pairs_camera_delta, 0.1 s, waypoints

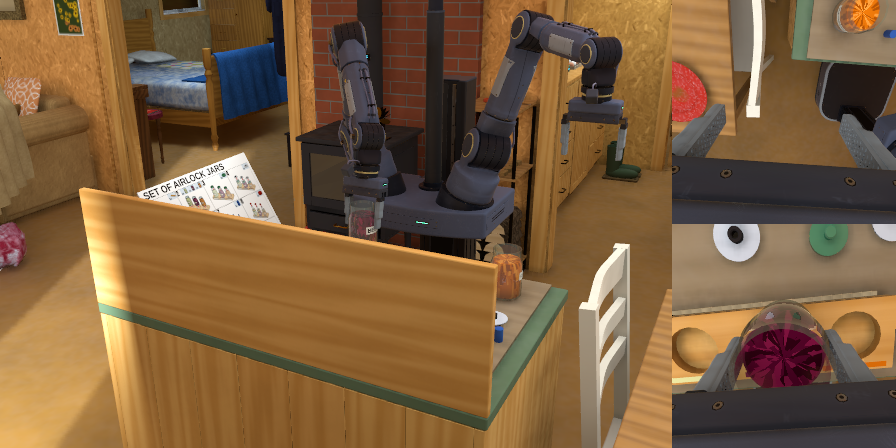R 71 -6 1843, -6 98 21, -85 -16 50, 75. L 588 -166 1610, 3 94 35, -85 -16 50, 110. Base. Camera 783, -3 -94 -35

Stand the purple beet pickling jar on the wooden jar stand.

R: position x=+35 y=+9 z=+20 rotation rx=+0.3 ry=-0.1 rz=-0.2 grip=-10 | L: position x=+0 y=+0 z=+0 rotation rx=-0.1 ry=+0.0 rz=+0.0 | base forward=+1 left=+0 turn_left=+0.0
